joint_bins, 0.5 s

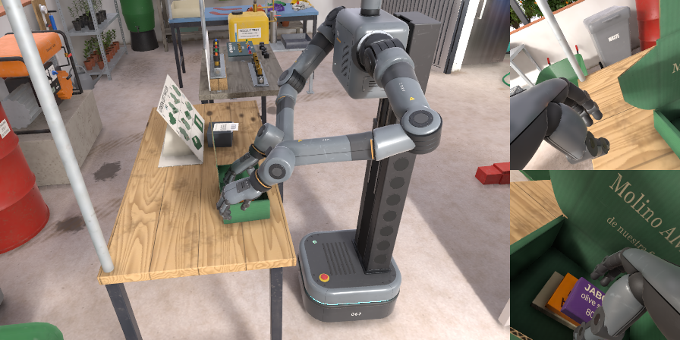R joints 47 -1 -81 68 8 -70 87, 503 190 857, 0 1 -100, 99 10 0, 73, tips 16 2 123, 28 90 125, 6 91 125, -17 91 121. L joints -12 72 -7 108 63 -35 30, 525 435 968, 9 -27 -96, -99 -11 -6, 29, tips 17 -25 124, 26 -70 125, 6 -70 124, -15 -70 121. Torso joints 773. Base. Camera 494 1281 1655, -3 -83 -55, -100 6 -3

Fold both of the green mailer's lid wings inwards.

133 139 140 169 133 96 120 192 128 128 128 128 128 128 128 128 128 128 128 128 129 128 127 127 128 128 127 77 128 128 128 128 128 128 128 128 128 128 128 128 128 128 128 128
